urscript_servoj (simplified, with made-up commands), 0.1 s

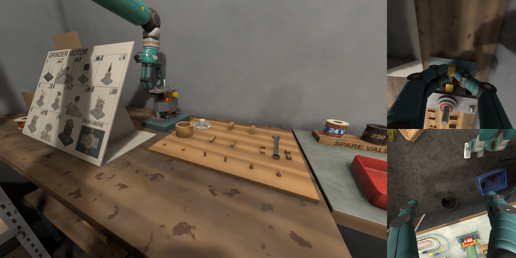R joints 79 111 -53 131 113 -88 -47, 304 -357 195, 0 0 -100, 0 100 0, 126, tips 0 -75 146, 12 74 147, -12 74 147. L joints 106 85 -113 59 -62 82 7, 471 581 129, -7 -2 -100, 95 32 -7, 8, tips 0 13 145, 12 -13 147, -12 -11 146. Torso joints 470. Base. Head 44 23. Camera 174 65 197, 66 65 -38, 70 -71 0
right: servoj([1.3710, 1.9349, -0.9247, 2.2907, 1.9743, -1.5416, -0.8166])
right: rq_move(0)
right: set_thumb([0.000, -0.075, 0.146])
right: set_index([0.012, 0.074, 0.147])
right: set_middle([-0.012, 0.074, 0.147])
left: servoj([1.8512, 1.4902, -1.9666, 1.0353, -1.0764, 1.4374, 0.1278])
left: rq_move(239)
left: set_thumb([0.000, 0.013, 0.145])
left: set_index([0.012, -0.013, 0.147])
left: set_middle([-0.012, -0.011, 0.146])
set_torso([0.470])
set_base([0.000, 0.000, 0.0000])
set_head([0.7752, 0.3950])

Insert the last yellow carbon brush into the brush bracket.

left: servoj([1.8510, 1.4898, -1.9665, 1.0344, -1.0762, 1.4381, 0.1271])
left: rq_move(255)
left: set_thumb([0.000, 0.011, 0.144])
left: set_index([0.012, -0.010, 0.146])
left: set_middle([-0.012, -0.009, 0.145])
set_base([0.000, 0.000, 0.0004])
